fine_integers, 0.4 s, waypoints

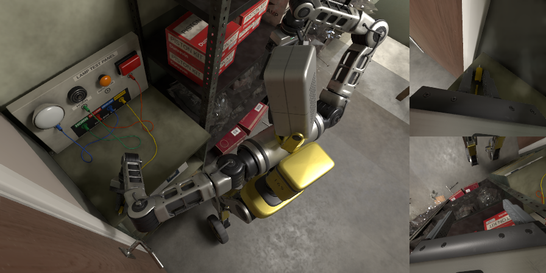R 301 -145 419, 2 2 -100, 0 100 2, 110. L 216 598 17, -52 56 -64, 74 68 0, 23. Base. Camera -114 488 1094, 36 -30 -89, -54 -84 7
30081,-14453,41864,-18,31197,390,11000,21604,59759,1693,-9278,-21152,-4330,2332,0,0,0

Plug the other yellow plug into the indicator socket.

30078,-14453,41865,-18,31197,390,11000,21571,59785,1693,-9281,-21154,-4327,32,-5,-4,0
